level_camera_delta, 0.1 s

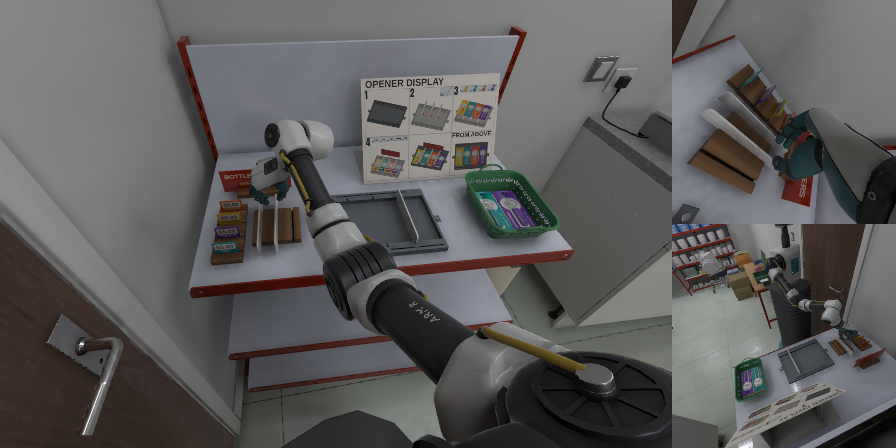R -156 536 606, -4 94 34, -99 0 -12, 18, tips 15 30 124, 24 63 125, 6 63 125, -10 40 66, -21 39 60. Base. Head -29 45. Camera 1480, 1 72 69, 100 -1 0

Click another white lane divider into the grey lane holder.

R500504499500500500501t500500500m500500500r500500500l500500500 B500500500
